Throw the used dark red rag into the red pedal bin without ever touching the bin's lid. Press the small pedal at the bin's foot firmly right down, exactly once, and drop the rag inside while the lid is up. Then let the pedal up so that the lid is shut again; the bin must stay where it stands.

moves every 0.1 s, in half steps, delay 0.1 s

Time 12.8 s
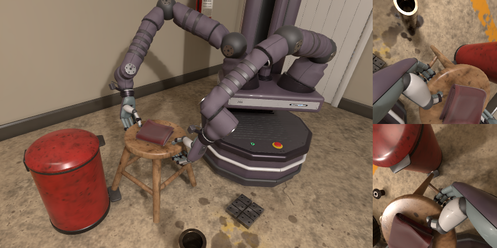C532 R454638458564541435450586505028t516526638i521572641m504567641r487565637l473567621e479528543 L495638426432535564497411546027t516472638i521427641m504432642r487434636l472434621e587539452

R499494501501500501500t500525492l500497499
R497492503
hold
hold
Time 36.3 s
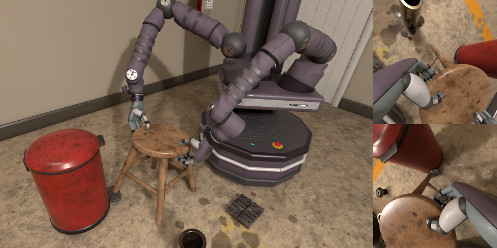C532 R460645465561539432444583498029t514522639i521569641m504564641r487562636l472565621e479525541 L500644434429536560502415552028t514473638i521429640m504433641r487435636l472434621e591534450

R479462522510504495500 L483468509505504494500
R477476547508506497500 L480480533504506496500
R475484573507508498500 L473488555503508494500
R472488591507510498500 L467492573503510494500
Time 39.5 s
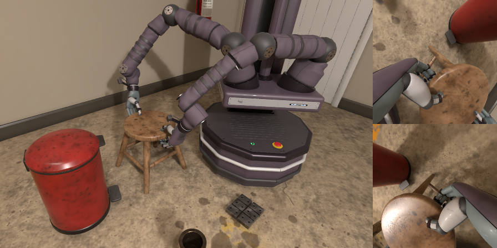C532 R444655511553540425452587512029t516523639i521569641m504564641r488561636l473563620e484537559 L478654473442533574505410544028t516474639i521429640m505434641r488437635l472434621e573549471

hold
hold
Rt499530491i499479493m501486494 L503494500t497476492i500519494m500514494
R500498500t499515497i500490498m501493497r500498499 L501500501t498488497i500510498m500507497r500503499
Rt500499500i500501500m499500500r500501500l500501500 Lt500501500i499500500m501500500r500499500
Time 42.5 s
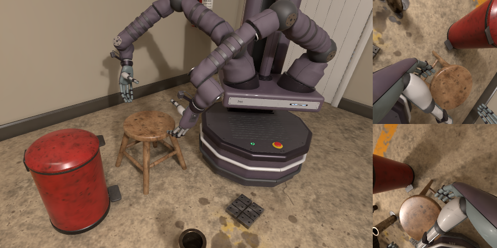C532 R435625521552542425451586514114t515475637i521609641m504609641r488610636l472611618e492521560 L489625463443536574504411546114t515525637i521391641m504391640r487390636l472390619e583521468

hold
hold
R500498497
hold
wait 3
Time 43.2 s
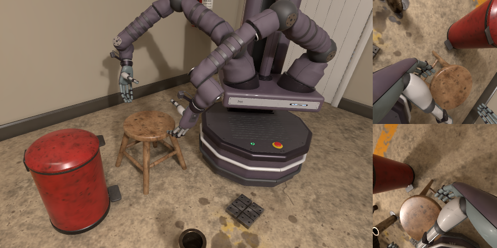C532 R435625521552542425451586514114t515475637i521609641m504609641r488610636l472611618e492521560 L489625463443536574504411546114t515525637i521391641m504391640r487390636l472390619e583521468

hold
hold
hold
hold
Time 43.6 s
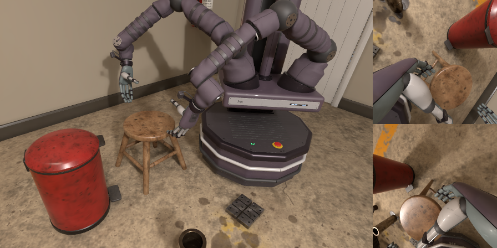C532 R435625521552542425451586514114t515475637i521609641m504609641r488610636l472611618e492521560 L489625463443536574504411546114t515525637i521391641m504391640r487390636l472390619e583521468

hold
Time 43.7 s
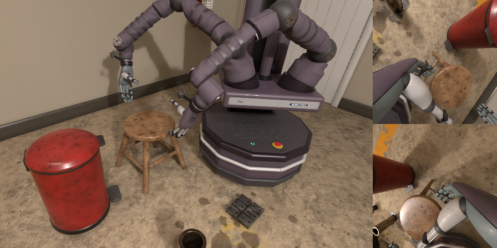C532 R435625521552542425451586514114t515475637i521609641m504609641r488610636l472611618e492521560 L489625463443536574504411546114t515525637i521391641m504391640r487390636l472390619e583521468

hold
hold
hold
hold
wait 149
done
